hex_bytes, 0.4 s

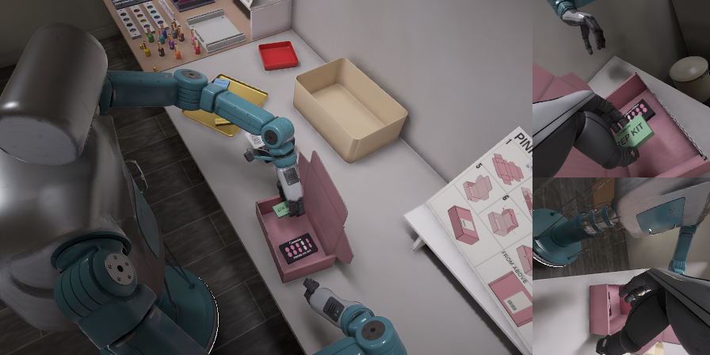R 151 850 270, 25 87 43, -84 -2 54, 73, tips 15 3 124, 21 91 125, 4 90 125. L 70 923 559, 0 100 0, -46 0 89, 34, tips 15 -22 124, 22 -70 126, 4 -71 125. Base. Camera 1030, 1 81 58, 100 -1 0

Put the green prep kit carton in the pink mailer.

8008008008008008003D88008008008008008008008008007F5763B1E7F380D860CDA800800800800800800800800800800800800
